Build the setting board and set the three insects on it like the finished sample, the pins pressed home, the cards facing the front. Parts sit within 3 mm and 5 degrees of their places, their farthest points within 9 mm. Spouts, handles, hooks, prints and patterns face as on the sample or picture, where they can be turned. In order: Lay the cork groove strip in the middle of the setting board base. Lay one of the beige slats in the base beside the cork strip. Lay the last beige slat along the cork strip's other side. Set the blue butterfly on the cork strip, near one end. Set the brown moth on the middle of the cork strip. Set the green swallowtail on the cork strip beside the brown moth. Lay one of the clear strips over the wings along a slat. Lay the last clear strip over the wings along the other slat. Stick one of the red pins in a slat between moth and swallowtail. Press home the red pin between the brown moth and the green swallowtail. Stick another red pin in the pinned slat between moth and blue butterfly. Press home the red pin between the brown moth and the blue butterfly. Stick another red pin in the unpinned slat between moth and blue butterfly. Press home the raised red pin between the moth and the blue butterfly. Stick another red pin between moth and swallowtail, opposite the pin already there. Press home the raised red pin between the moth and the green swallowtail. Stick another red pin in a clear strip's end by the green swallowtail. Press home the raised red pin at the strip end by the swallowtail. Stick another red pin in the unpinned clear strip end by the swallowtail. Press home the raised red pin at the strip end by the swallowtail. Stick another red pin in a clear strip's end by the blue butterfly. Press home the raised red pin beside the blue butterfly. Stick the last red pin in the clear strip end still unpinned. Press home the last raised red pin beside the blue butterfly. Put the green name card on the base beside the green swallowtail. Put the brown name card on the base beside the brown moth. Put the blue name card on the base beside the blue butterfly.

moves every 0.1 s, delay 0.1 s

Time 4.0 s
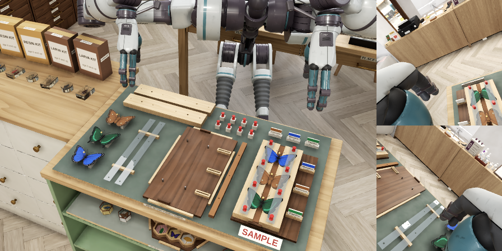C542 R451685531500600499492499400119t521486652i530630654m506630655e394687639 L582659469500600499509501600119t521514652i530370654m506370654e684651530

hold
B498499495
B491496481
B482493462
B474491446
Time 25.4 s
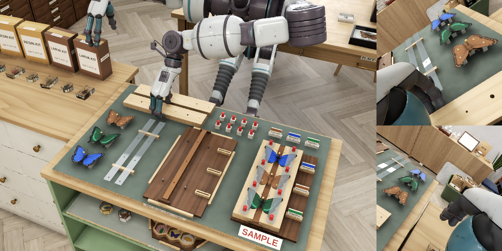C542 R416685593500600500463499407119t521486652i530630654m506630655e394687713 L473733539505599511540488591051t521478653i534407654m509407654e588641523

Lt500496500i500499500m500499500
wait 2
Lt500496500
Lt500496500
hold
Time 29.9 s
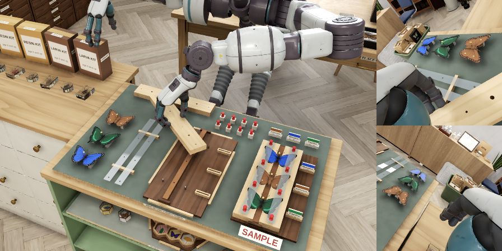C542 R416685592500600500463499407119t521486652i530630654m506630655e394687713 L486720507511599505590488542043t520470653i534407655m509407654e620653519

L513499469500519500500e509517497
L513500469500519500500e508518497
L514500468500519500500e503520496
L514500468500519500500e500520496
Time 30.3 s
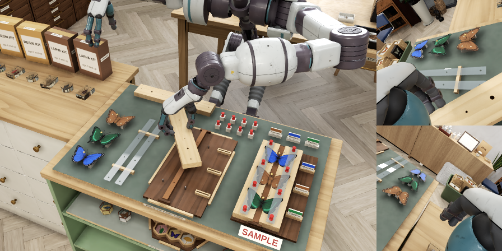C542 R416685593500600500463499407119t521486652i530630654m506630655e394687713 L492720494512599502598488516043t520470653i534407655m509407654e623660517

L513501469500519500500e496518496
L512500468499519500500e492516496
L513500469499519500500e489513496
L513501469500519500500
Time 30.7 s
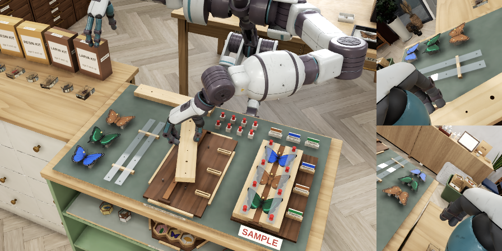C542 R416685592500600500463499407119t521486652i530630654m506630655e394687713 L497720480511599498599489489043t520470653i534407655m509407654e621667516

L513502470500518499500
L512504473500517499500
L508504480499514499500t505470491
L505506488499508499500
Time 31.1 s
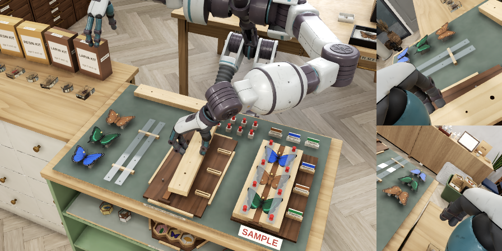C542 R416685592500600500463499407119t521486652i530630654m506630655e394687713 L502721468511599496593488465043t520470653i534407655m509407654e614673515

L502504495
hold
L500500500500500500500
hold
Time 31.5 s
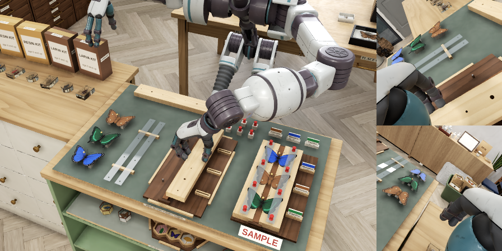C542 R416685593500600500463499407119t521486652i530630654m506630655e394687713 L503723466511599495591488461043t521470653i534407655m509407654e613673515

hold
L500504500499499495500
L499508501499499491500
L498509501499499492500e487494500
L499506500e494495500
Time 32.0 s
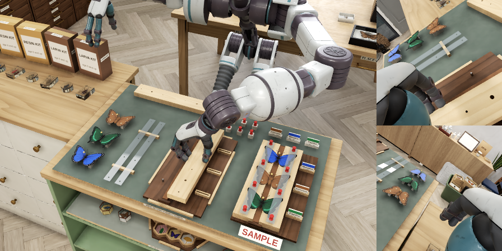C542 R416685593500600500463499407119t521486652i530630654m506630655e394687713 L503725466518598494590481462043t521470653i534407655m509407654e609672514

L500503500
L499500501
L500501501501500502500
L501502500502500504500
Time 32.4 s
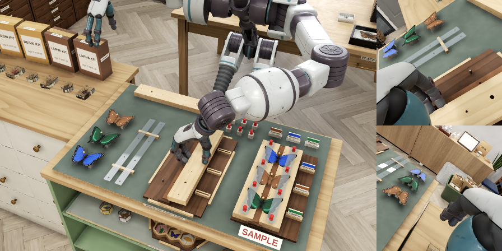C542 R417685592500600500463499407119t521486652i530630654m506630655e394687713 L503727467520598493590479462043t521470653i534407655m509407654e609672515

L502503499502500505500
L502503499502500504500
L501503500501500503500
L500503500
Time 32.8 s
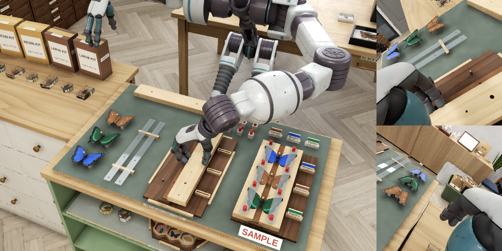C542 R416685592500600500463499407119t521486652i530630654m506630655e394687713 L503728466514599496591486462043t521470653i534407655m509407654e612675514

L500502500500500500500
hold
hold
L500500500t504477494i499510498m500509498
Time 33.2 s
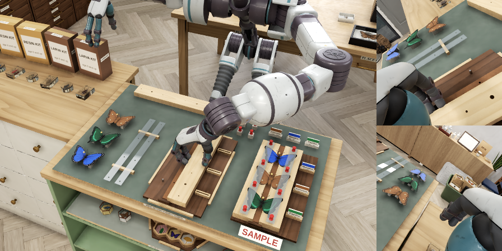C542 R416685593500600500463499407119t521486652i530630654m506630655e394687713 L503729466513599496591486462043t521471654i534407655m509407654e612675514

Lt501492499i500503500m500503500
Lt500501500i500499500m500499500
hold
Lt500501500i500499500m500499500
L500500500t500501500i500499500m500499500
Lt500503500i500496500m500497500
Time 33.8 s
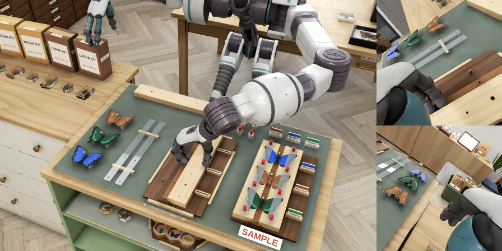C542 R416685593500600500463499407119t521486652i530630654m506630655e394687713 L503729466513599496591486462046t521472654i534406655m509405654e612675514

Lt500504500i500494500m500496500
Lm500497500
Li500496500
L500499500i500497500
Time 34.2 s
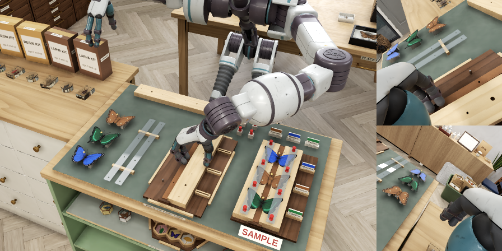C542 R416685593500600500463499407119t521486652i530630654m506630655e394687713 L503728466513599496591486462054t521475654i534401655m509402654e612675514

L500495500i500498500
L500489501500499500500t500501500i499500500
L498489507500495500500t500504500i500503500m500501500
L496492515500489500500t501504500i500504500e514489502
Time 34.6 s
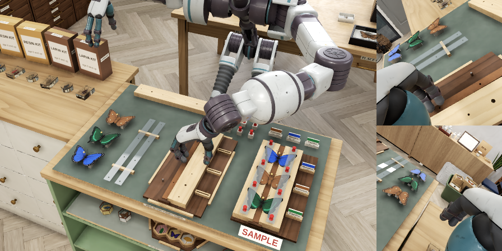C542 R416685592500600500463500407119t521486652i530630654m506630655e394687713 L503725467514599497592486464055t520476654i533400655m509402654e613674514

L494496526500484500500t501503500i500505500m500502500
L492496534499481500500t501501500i500504500m500503500
L490498541499480501500
L489498543500480501500e521481506
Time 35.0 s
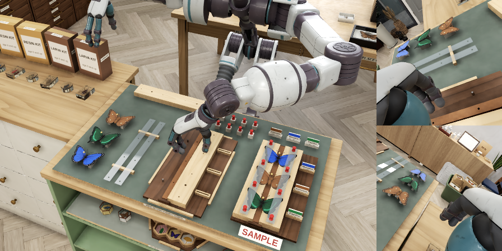C542 R416685593500600500463500407119t521486652i530630654m506630655e394687713 L500724480514599499598486488054t521479654i534405655m509405654e622668516

L490499544500480501500
L489499543500480501500
L490501544500479501500
L489500543500479500500e500477505
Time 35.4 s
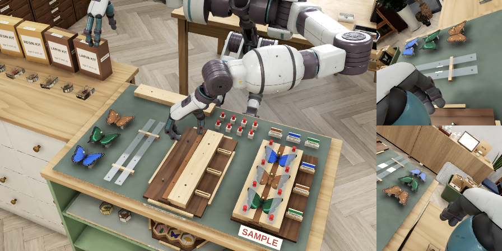C542 R416685593500600500463500407119t521486652i530630654m506630655e394687713 L496724498513599503598487517053t521479654i534405655m509405654e626660518

L489499544500480500500e495475505
L489499544500480501500e490475505
L489498543500479501500e488475505
L490500543500479500500e484477504
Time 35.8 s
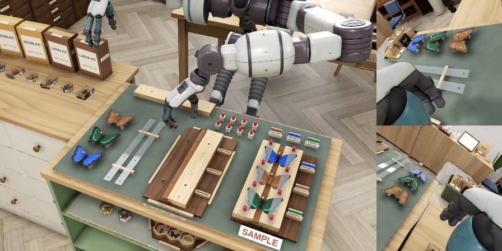C542 R416685593500600500463500407119t521486652i530630654m506630655e394686713 L491723516511599506589488544053t521479654i534405655m509405654e623649520

L489501544500480500500e478481503
L489500544500480500500e474482503
L489501543500479500500e469481504
L489501543500479500500e465480505
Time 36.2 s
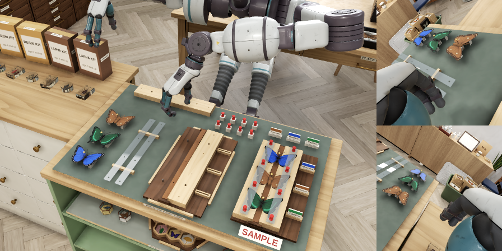C542 R416685592500600500463500407119t521486652i530630654m506630655e394686713 L487724534508599509572488568053t521479654i534405655m509405654e613642522

L490503543500480500500e461482506
L490504541500480500500e458484507
L492507534500480500500
L494508526500482500500
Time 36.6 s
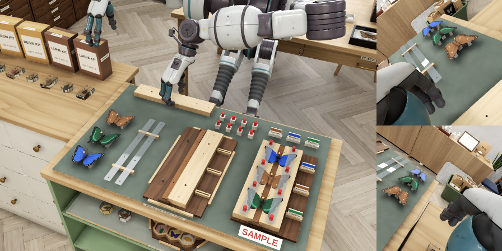C542 R416685593500600500463500407119t521486652i530630654m506630655e394686713 L483726551505599511550488586053t521479654i534405655m509405654e597635524

L497509515500488499500
L499509507
L499506501
L500502500500500500500
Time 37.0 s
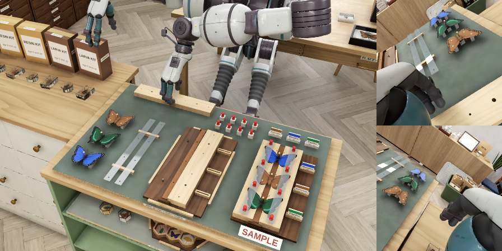C542 R416685593500600500463500407119t521486652i530630654m506630655e394687713 L482729555505599511540488591053t521479654i534405655m509405654e590636525

hold
hold
L499504500
L499507500
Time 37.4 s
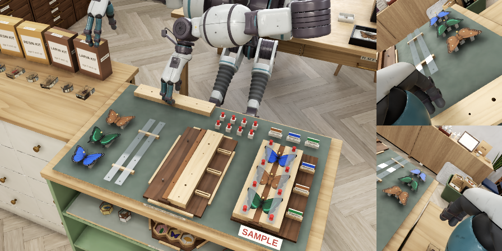C542 R416685593500600500463499407119t521486652i530630654m506630655e394687713 L482729555504599511540488591053t521479654i534405655m509405654e590636525

L499509500
L500508500
L500506500e498501500
L500504500e498499501
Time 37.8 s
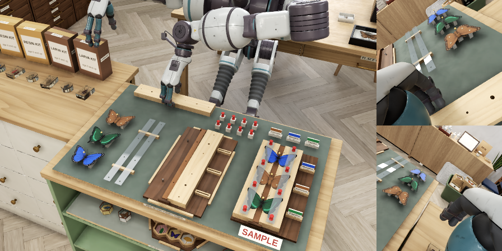C542 R416685592500600500463500407119t521486652i530630654m506630655e394687713 L482732555504599511540488591053t521479654i534405655m509405654e589638524

hold
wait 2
Lt500497500i500504500m500503500
Lt500495500i500505500m500505500
Li500505500
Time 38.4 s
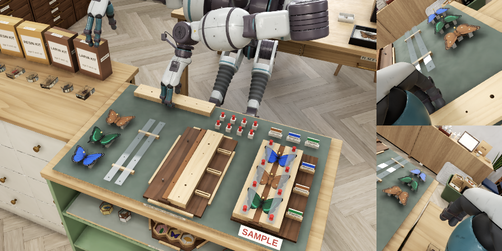C542 R416685593500600500463499407119t521486652i530630654m506630655e394687713 L482733555504599511540488591052t521479654i534407655m509407654e589637525

Lt500495500i499500500m500499500
Lt500494500i500499500m500499500
hold
Lt500493500
Lt500493499
Lt500493499
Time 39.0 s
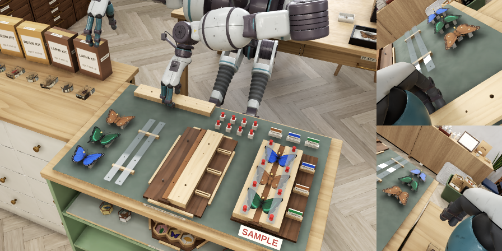C542 R416685593500600500463499407119t521486652i530630654m506630655e394687713 L482732555505599511540488591048t521475654i534406655m509406655e589637525

Lt500493499
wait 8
Lt501494499i500504499m500503499
Lt502484496i499509498m500508498
Lt503473493i499514498m499513497
Lt503471492i498514498m499513497
Lt503470492
L500502500
L500498500
L500491500
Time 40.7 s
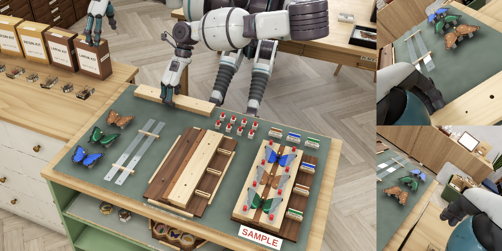C542 R416685593500600500463499407119t521486652i530630654m506630655e394687713 L482732555505599512540488591043t521472653i533409655m509409654e589637525

L500483498499502500500
L500479494500507500500
L501480487500512500500e523496499
L501483478500516501500e529499498
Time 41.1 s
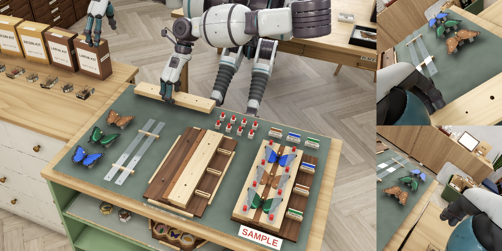C542 R416685593500600500463499407119t521486652i530630654m506630655e394687713 L482726554505599511546488588043t520472654i533409655m509409654e594635525

L501487470500518501500
L501491466500519500500
L502494465500519500500
L502495465500519501500e526514495
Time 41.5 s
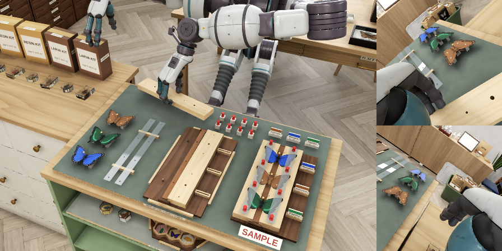C542 R416685592500600500463499407119t521486652i530630654m506630655e394687713 L482721541508599509567488574043t520472654i533409655m509409654e606639523

L502496464500519501500e523516495
L501497464500519500500e519516495
L501499465500519500500e515518495
L501500465500519500500e513518495
